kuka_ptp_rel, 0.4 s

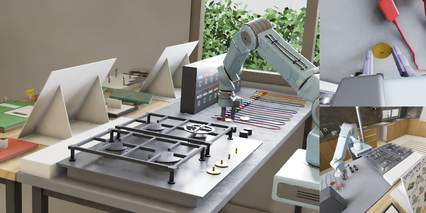R joints 23 55 -23 82 10 56 -40, 545 -362 28, -1 -1 -100, -49 -87 1, 39. Torso joints 517. Base. Camera -160 1706 585, 43 -87 -23, -89 -45 5

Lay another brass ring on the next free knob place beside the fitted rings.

PTP_REL {A1 -8.49, A2 -12.05, A3 -3.25, A4 13.73, A5 -0.87, A6 -1.29, A7 3.23}
GRIP(30.6)
